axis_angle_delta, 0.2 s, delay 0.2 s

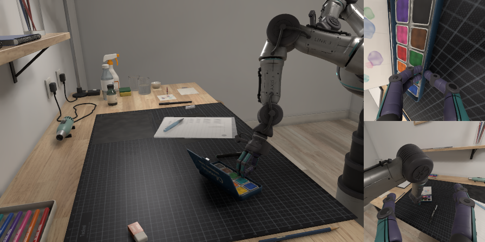R 237 85 1082, 32 94 -12, 95 -32 0, 83, tips 0 -50 96, 8 49 97, -8 49 97. L 273 385 760, 18 53 -83, -26 -79 -56, 2, tips 0 5 94, 8 -8 96, -8 -9 96. Camera 22 1025 1161, 53 -77 -34, -83 -56 -4

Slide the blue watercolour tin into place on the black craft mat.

right position: 0.0 0.0 0.0
left position: -1.9 0.3 0.0; rotation: -0.46 0.87 -0.17 0.5; gripper: 0.0; thumb: 0.0 -0.3 -0.1; index: 0.0 0.3 -0.1; middle: 0.0 0.5 -0.1
